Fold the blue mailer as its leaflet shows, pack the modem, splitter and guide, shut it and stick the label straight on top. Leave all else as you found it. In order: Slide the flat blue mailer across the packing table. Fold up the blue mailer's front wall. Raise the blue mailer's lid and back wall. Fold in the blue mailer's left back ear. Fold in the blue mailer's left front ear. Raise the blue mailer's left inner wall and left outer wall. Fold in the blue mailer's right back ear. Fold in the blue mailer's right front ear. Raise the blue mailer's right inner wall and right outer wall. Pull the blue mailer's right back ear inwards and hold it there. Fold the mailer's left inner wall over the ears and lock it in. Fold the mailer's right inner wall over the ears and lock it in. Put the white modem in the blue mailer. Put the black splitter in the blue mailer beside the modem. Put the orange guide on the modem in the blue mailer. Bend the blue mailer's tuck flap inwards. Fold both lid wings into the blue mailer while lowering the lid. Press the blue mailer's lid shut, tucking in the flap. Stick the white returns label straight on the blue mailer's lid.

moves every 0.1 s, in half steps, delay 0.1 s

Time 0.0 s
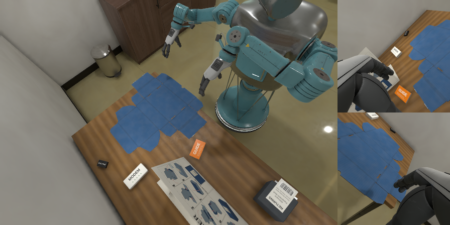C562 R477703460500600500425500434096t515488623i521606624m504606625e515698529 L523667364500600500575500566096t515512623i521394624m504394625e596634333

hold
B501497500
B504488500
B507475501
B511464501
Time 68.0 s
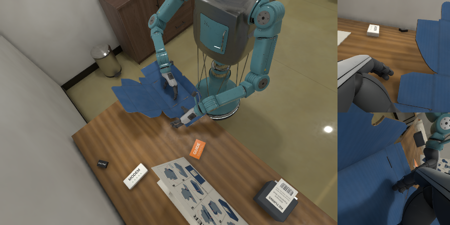C562 R467739406472591469564494423096t514488621i521598626m504606625e452687508 L479734361439565546553490584096t515512623i521395624m504394626e587704391

hold
Rt504504501i502493501
hold
Rt505504502i502494501
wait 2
R487496522504506501500t505504501 L489502511501502502500
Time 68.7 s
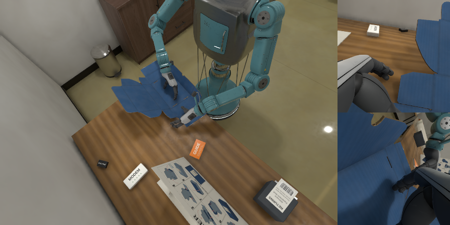C562 R467739406471591470563494423096t514488622i521598626m504606625e452687508 L479734361439565546553490584096t515512623i521395624m504394626e587704391

R478478539504510501500t503504501 L477504523502504501500
R470482550500514500500t504501500 L473504528503506503500
R473502551500514500500t496497501i500508499 L475502530503506503500
R482524534500510500500t498496500i499512497 L474504528501506504500
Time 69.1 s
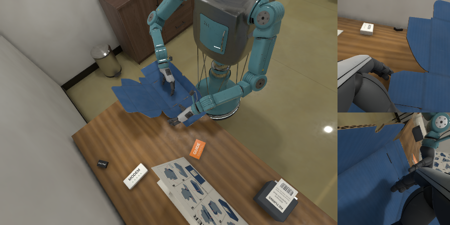C562 R462737415469591473557495418093t518492623i522593627m504606625e450686515 L475735366440563549556490582096t515512623i521395624m504394626e585704392

R493532512i499511497 L479504529501506504500
R497524503t502499500 L504498530496510509500i501500500
Rt502501501i500505498 L532494533490516517500
R497516503i500505498 L541498536491522519500
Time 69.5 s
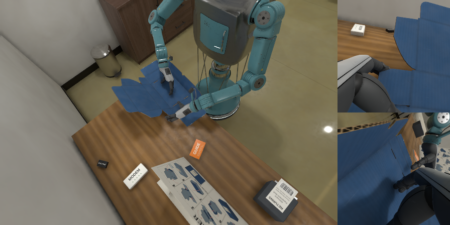C562 R461740417468591474555496416096t513486622i521603625m504606625e451687519 L474734372439560551561495579096t515512623i521392623m504394626e584705393

L536500540497526518500i500504502
Rt505503501i501505498 L526504543504528513500i499504502
Rt505504502i501506498 L515506546509528510500
Rt506505502 L494504547512530505500i499503501
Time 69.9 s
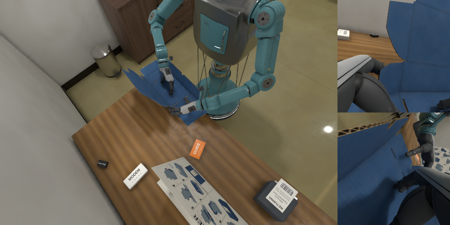C562 R461740417467591474555496416096t512485622i520603625m504606625e451687519 L481733380442554561575504566096t515512623i521394624m504394626e594703391

L475502551511532503500
Rt507507503i501503499 L461504561511534501500
Rt506510504i502501500 L462506558509530502500
Rt507512504 L498498507501508504500i502501501
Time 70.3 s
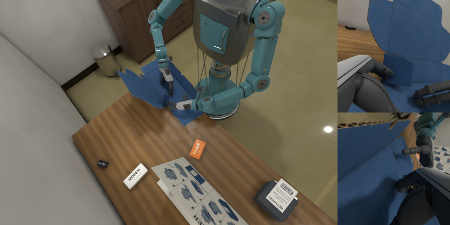C562 R460740417467591475554497416096t513482621i520609623m504606625e451687519 L476734391456547576587501549096t515512623i520396625m504395626e587703390

Rt507513505i502498501 L539494448491486507500i501498499
Rt507514504 L566494417489478505500i500497499m500498499e573492486
Rt508515505i502496502 L573494418490480503500m500499499
Rt508516505 L580496428493482496500i500499500
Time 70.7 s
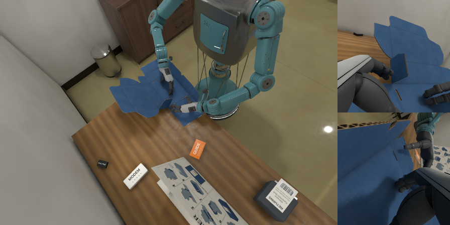C562 R460740418467591475554497416096t513482621i521610623m504606625e451687519 L485732381448549570582507556096t515512623i521394624m504393625e593703389

Rt508517505i501495502 L588500444495482491500
Rt508517505 L594506474493482496500
Rt508518505i501495502 L588514505491484507500m500500501
Rt509519505i500495502 L566518536489484513500
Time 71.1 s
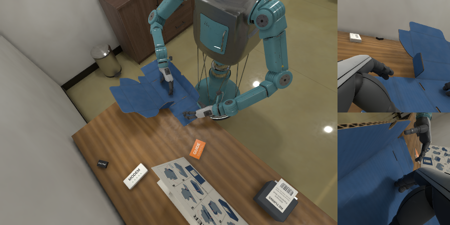C562 R460740417467591475554497416096t514483621i522608623m504606625e451687519 L504733372441555559574509566096t515512623i521394624m504393625e611698389

Rt509519505i500495502 L536516554490486515500
Rt509520505i500495502 L487504549496492507500
Rt509520505 L444492530502500499500
L424484511502512499500e443506458
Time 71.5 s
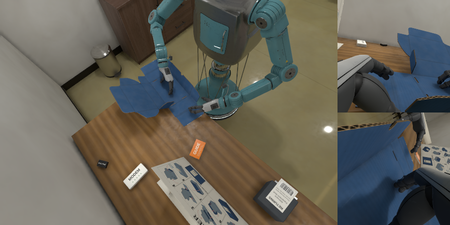C562 R460740418466591475555497416096t514486622i521606624m504606625e451687519 L507735381432553552568518571096t515512623i521394624m504393626e622700400

Rt509520505 L424482502501518504500
Rt510520505 L428482510500520508500
Rt510520505 L431488527499522513500
Rt510520505 L439494550499522513500
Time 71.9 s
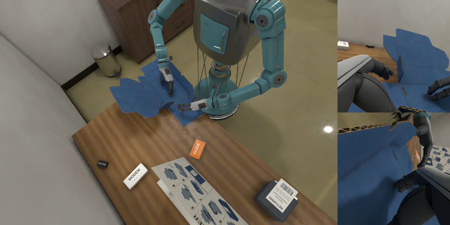C562 R460740418466591475555497416096t514487623i521606624m504606625e451687519 L492731384438550560576520562096t514513623i521394624m504393626e608703394

L447500564499518511500
L451504572498518507500t502498501
L456506572497516505500t503498501
L472504547499510504500t503499501
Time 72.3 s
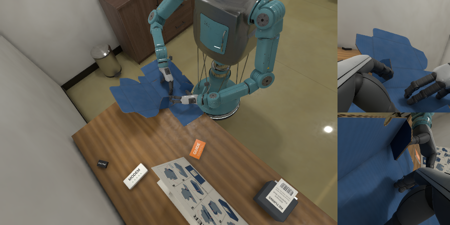C562 R460740418467591475555497416096t515488623i521605624m504606625e451687519 L481730397444546569583527550096t514512623i521394624m504393626e596707398

L490504517
Rt510518504 Lm500500499
hold
Rt510517504 Lt500501500
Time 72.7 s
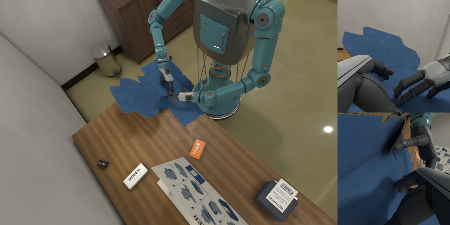C562 R460740418466591475555497416096t515489623i521605624m504606625e451687519 L479731402445546570584528547096t516511623i521394624m505394625e592708400

Lt500502500m499500500
L499502496
Ri500498501 L499504496t499502499
Lt499502499
Rt511516503
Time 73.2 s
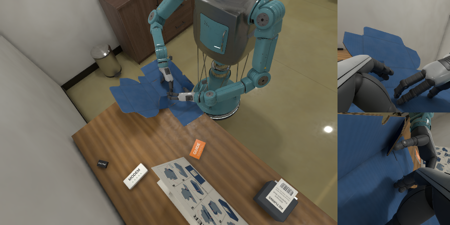C562 R460740418466591475555498416096t515489623i521605625m504606625e451687519 L479731401445546570584528547096t517511623i521394624m504394625e592708400

Lt499502499
Ri501499500 L499502498t498502499m500499500
hold
Ri501500500
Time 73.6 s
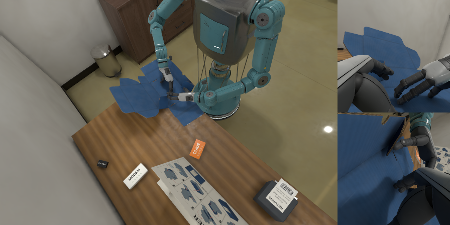C562 R460740418466591475555498416096t515488623i521604625m504606625e451687518 L479731401445546570584528547096t516512622i521394624m504394625e592708400

Ri501501500 Lt499501499m499499500
Ri501502499 Lt500500499
Rt510516504 Lt500498500
Ri500502499 Lt500496501m500499500
